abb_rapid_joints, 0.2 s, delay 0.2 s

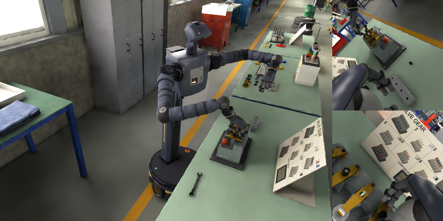R joints 65 41 -56 99 68 -72 9, 584 -138 1029, 0 0 -100, 76 65 0, 28, tips 13 24 125, 24 67 126, 6 66 125, -10 40 66, -21 39 60. L joints 82 85 -72 104 124 -81 -59, 420 370 1088, 0 0 -100, -21 98 0, 23, tips 15 -27 124, 24 -66 125, 6 -66 125, -9 -40 66, -21 -39 59. Torso joints 727. Base. Camera 1141 -1125 1823, -65 55 -53, 63 78 3
T_ROB_R: MoveAbsJ [64.8,41.1,-55.6,99.4,67.7,-72.5,8.8], vmax, fine, tool0;
T_ROB_R: g_MoveTo 27.7;
T_ROB_R: Set_thumb [13.1,23.7,124.7];
T_ROB_R: Set_index [23.5,66.6,125.6];
T_ROB_R: Set_middle [6.0,66.1,125.1];
T_ROB_R: Set_ring [-10.3,40.4,66.0];
T_ROB_R: Set_little [-21.0,38.7,59.8];
T_ROB_L: MoveAbsJ [82.3,85.3,-72.1,103.6,123.5,-80.8,-59.3], vmax, fine, tool0;
T_ROB_L: g_MoveTo 23.4;
T_ROB_L: Set_thumb [15.2,-27.3,124.2];
T_ROB_L: Set_index [23.9,-65.8,125.1];
T_ROB_L: Set_middle [6.4,-65.7,125.3];
T_ROB_L: Set_ring [-9.4,-40.3,66.2];
T_ROB_L: Set_little [-20.9,-38.7,59.4];
Set_torso [727.3];
Set_base [0.0,0.0,0.0];

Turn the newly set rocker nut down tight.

T_ROB_R: MoveAbsJ [65.5,38.9,-56.2,98.0,66.6,-72.8,9.5], vmax, fine, tool0;
T_ROB_R: g_MoveTo 24.4;
T_ROB_R: Set_thumb [17.4,27.7,124.0];
T_ROB_R: Set_index [23.5,66.8,125.6];
T_ROB_R: Set_ring [-10.3,40.3,65.9];
T_ROB_R: Set_little [-20.6,38.7,59.8];
T_ROB_L: MoveAbsJ [82.3,85.3,-72.1,103.5,123.5,-80.8,-59.3], vmax, fine, tool0;
T_ROB_L: g_MoveTo 23.3;
T_ROB_L: Set_thumb [15.3,-27.5,124.2];
T_ROB_L: Set_index [23.8,-66.4,125.6];
T_ROB_L: Set_middle [6.3,-66.4,125.2];
T_ROB_L: Set_ring [-9.5,-40.4,66.2];
T_ROB_L: Set_little [-20.7,-38.6,59.4];
